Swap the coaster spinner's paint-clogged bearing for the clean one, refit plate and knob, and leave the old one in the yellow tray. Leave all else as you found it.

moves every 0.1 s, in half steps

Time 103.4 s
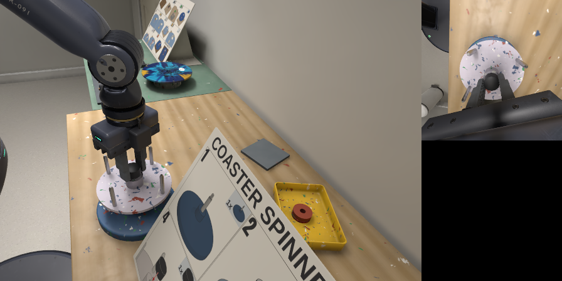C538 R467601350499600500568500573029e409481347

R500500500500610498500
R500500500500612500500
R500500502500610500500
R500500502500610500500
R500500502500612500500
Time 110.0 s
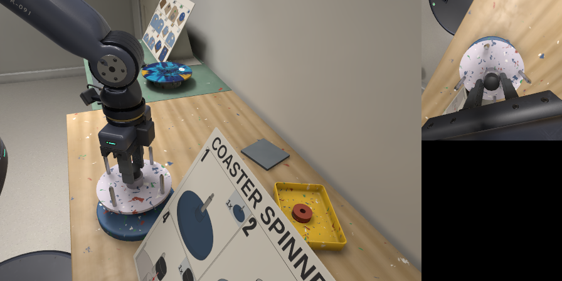C538 R467601350499600500521501598034e410481347

hold
hold
hold
R500498500502528500500
R500498500502572500500
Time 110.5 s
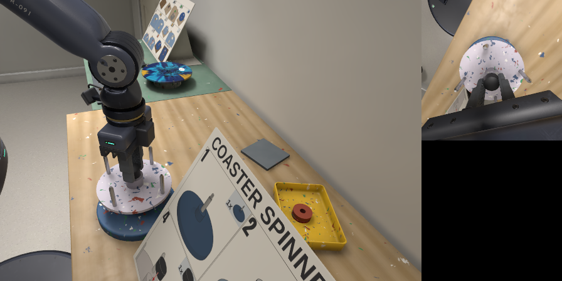C538 R467601350499600500529500596029e410481347

R500498500500600498500
R500498500500610498500
R500498500500612500500
R500498500500610500500
R500498502500610498500
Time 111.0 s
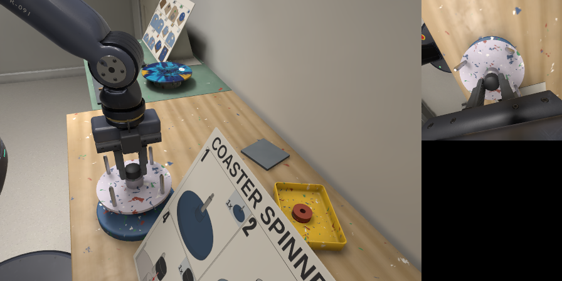C538 R467601350499600500596501529029e410481347

R500498502500612498500
R500498502500610498500
R502498502500610498500
R502498502500612498500
R502498502500610498500
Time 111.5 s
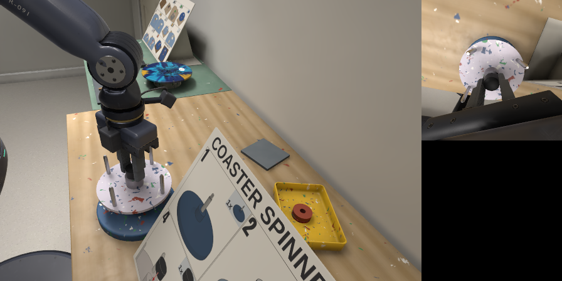C538 R467601350499600500573501432029e410481347

R502498500500608498500
R502498500500608498500
R502498500500610500500
R502498500500612500500
R504498499498612498500
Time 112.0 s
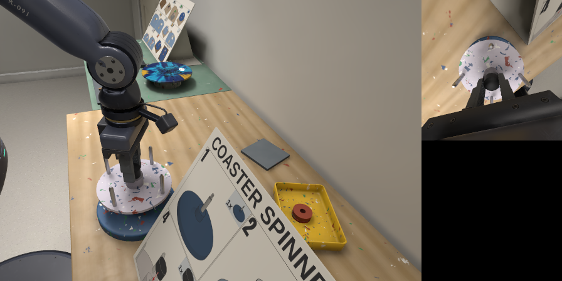C538 R467601350499600501480500402029e409481347

R504498499498610500500
R502498500500610500500
R502498498498610500500
R502498498498610500500
R502498498498610500500
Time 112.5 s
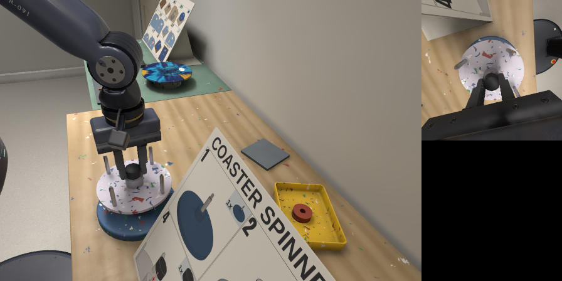C538 R467601350499600500410500456029e410481347

R502498498498612500500
R502498498498610500500
R502498498500612500500
R502498498500610500500
R500498498500610500500
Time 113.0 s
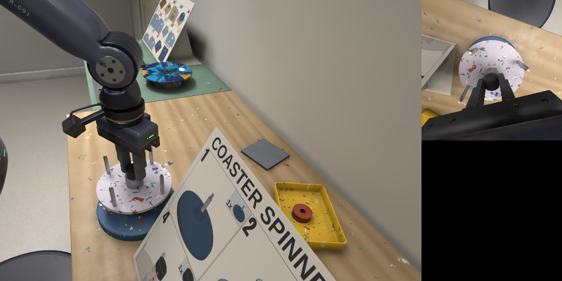C538 R467601350500600500422500563029e410481347

R500498498500610500500
R500498498500582500500
R500498498500538500500
hold
hold
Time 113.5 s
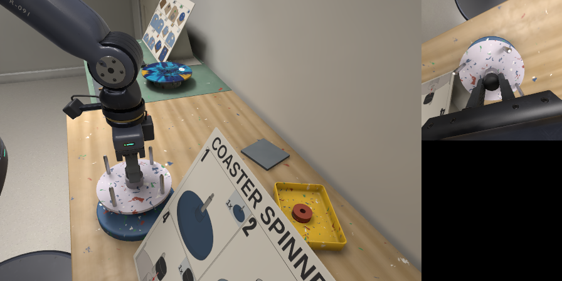C538 R467601350500600500470500595029e410481347

R500498498500500500510
R500498498500500500508
hold
R498500500
hold
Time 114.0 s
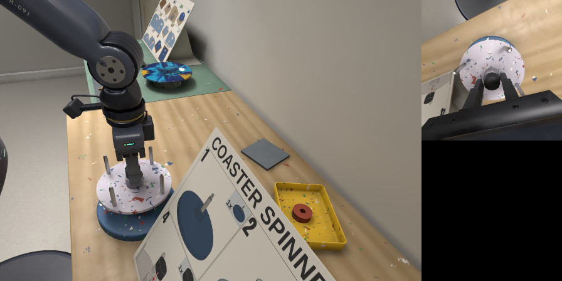C538 R467601350500600500470500595037e410481347

R498500500500472500500
R498500500500430500500
R498500500500404500500
R500498498500396500500
R500498498500396500500
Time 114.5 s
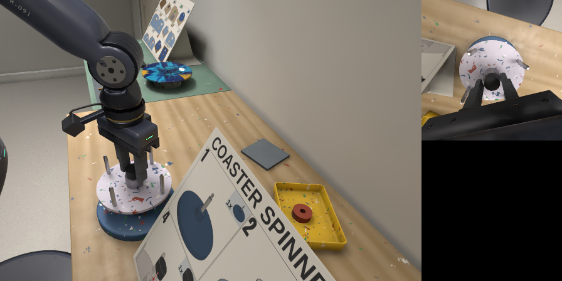C538 R467601350500600500414500551037e410481347

R500498500500396500500
R498500500500394500500
R498500498500396500500
R498500498500396500500
R500498500500396500500
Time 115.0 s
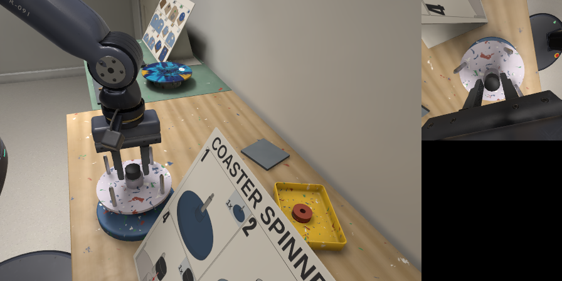C538 R467601350500600500410500457037e410481347

R500498500500394500500
R500500500500394500500
R498500498500394500500
R498500498500396500500
R500498500500396500500
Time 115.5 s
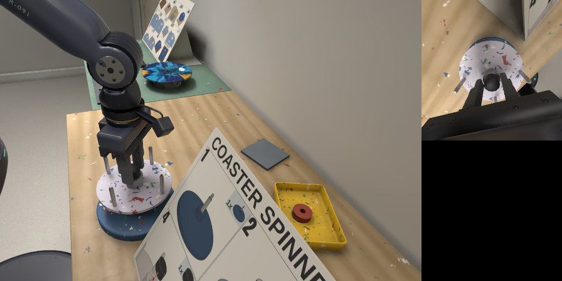C538 R467601350500600500486500401037e410481347

R500498500500396500500
R500500500500422500500
R498500498500464500500
hold
R498498498500500500480
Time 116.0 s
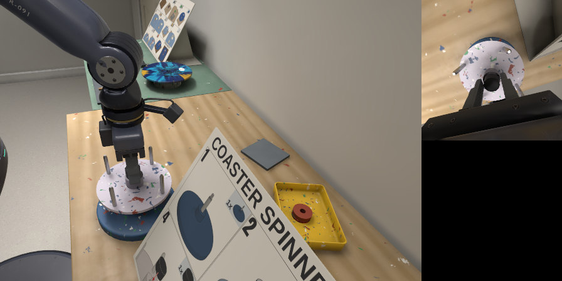C538 R467601350500600500530500405037e410481347

hold
R500500500
hold
hold
R500500500500526500500
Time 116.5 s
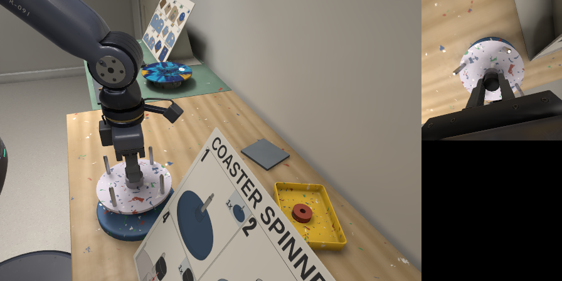C538 R467601350500600500528500404029e410481347

R500500500500568500500
R500500500500594500500
R500500500500602500500
R500500500500602500500
R500500500500600500500
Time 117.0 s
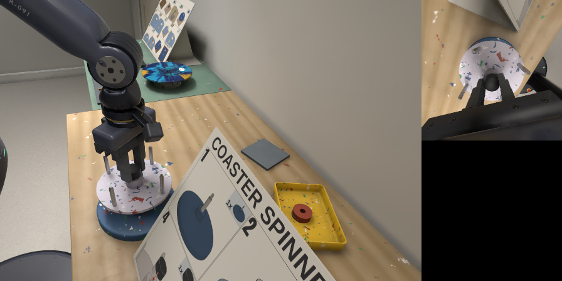C538 R467601350500600500445500417029e410481347

R500500500500600500500
R500500500500602500500
R500500500500604500500
R500500500500604500500
R500500500500602500500
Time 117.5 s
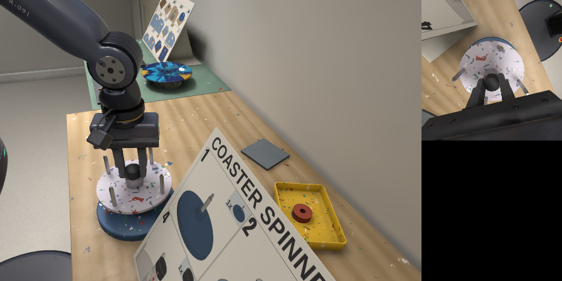C538 R467601350500600500401500488029e410481347

R500500500500600500500
R502500500500588500500
R502500500500562500500
R502500500500546500500
R502500500500542500500
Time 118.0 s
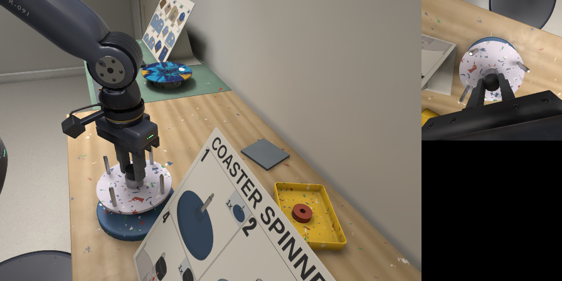C538 R467601350500600500418500557029e410481347

R502500500500530500500
hold
hold
R502500500500504500516
hold
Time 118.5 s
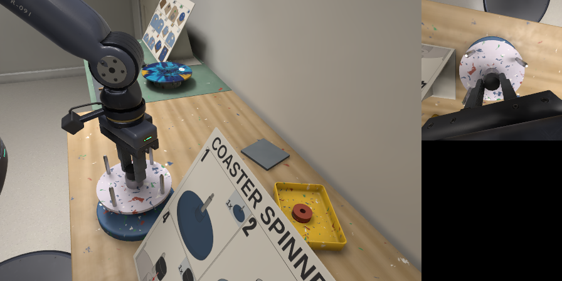C538 R467601350499600500424500565038e410481347

hold
hold
R498498498
R498482498
R498458500500500500505
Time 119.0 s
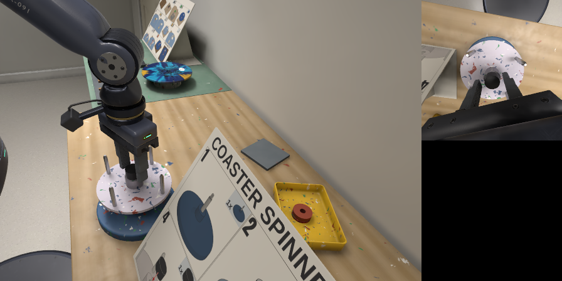C538 R467600350499600500424500565045e409480347

R496432501
R490414500500500500517
R467418497
R441436495500500500515
R420452496
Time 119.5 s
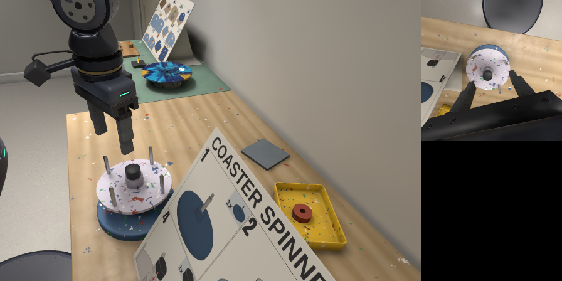C538 R458580350500600500424500565074e392473346

R412462495500500500509
R420472496
R439480497
R463488498
R484494499
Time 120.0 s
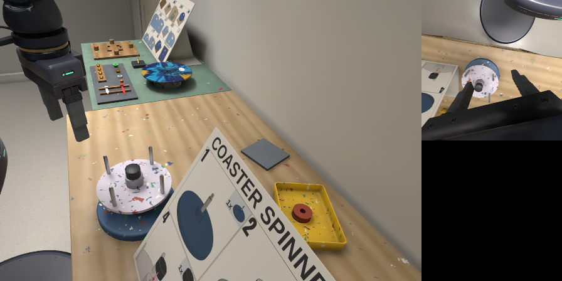C538 R442574349500600500424500565080e372470345

hold
hold
hold
hold
hold
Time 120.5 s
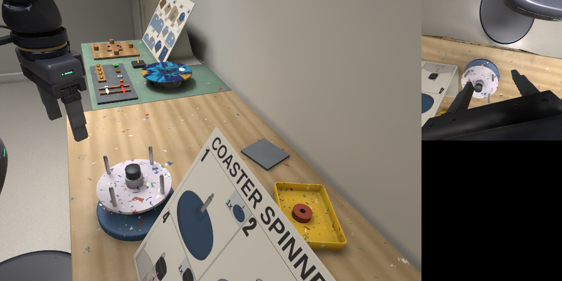C538 R442574349500600500424500565080e371470345

hold
hold
hold
hold
